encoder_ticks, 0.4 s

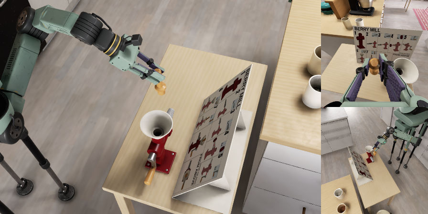R joints -91 110 54 110 84 74 -33, 717 190 338, 75 4 -66, 4 -100 -2, 23. Torso joints 594. Base. Camera 929 -490 1178, -17 55 -82, 97 22 -5
1013,3301,2657,3301,2999,2886,1671,23,594,0,0,2048

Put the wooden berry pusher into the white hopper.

1153,3319,2629,3253,2957,2959,1688,0,594,0,0,2048
